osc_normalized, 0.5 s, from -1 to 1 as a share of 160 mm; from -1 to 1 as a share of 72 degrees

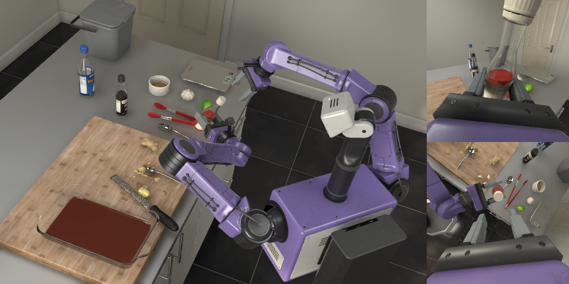R 538 62 337, 37 29 -88, 92 3 39, 52. L 618 140 184, 98 17 9, 18 -96 -20, 49. Camera -652 851 1403, 63 -38 -68, -42 -90 11

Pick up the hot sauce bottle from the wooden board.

[0.011, 0.004, -0.011, -0.006, -0.005, -0.005, -0.10, -0.004, -0.084, 0.002, 0.006, -0.009, -0.013, 0.19]
